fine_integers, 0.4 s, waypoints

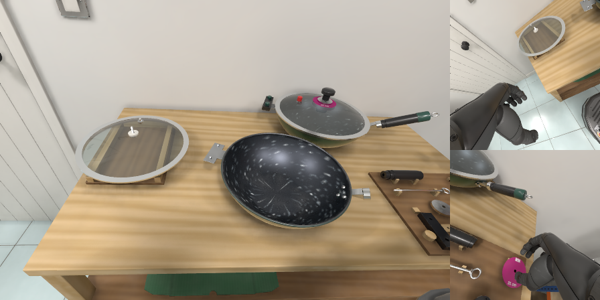R 157 -884 87, 1 1 -100, 79 -61 0, 37, tips 15 21 125, 24 73 126, 6 73 125, -10 40 66, -22 39 60. L 421 238 203, -25 9 -97, -91 33 26, 67, tips 15 -6 124, 21 -88 126, 4 -87 125, -12 -88 122, -27 -87 110. Base. Head -30 33. Camera 134 -47 461, 65 -42 -64, -50 -87 6
15692,-88392,8724,-28153,-13872,-113,3715,1497,2093,12468,2357,7275,12611,635,7341,12522,-976,4012,6609,-2150,3903,5988,42091,23791,20254,17046,-24343,-3238,6669,1454,-587,12439,2118,-8779,12557,414,-8734,12518,-1209,-8752,12196,-2701,-8694,10982,0,0,0,-5236,5775

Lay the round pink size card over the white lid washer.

15689,-88400,8710,-28153,-13872,-110,8675,1491,-472,12481,2366,9774,12559,637,9773,12531,-978,4023,6657,-2130,3906,5997,42091,23776,20255,17036,-24331,-3243,6658,1467,-642,12436,2114,-8843,12548,419,-8780,12516,-1212,-8747,12200,-2756,-9021,10829,-3,4,0,-5228,5781
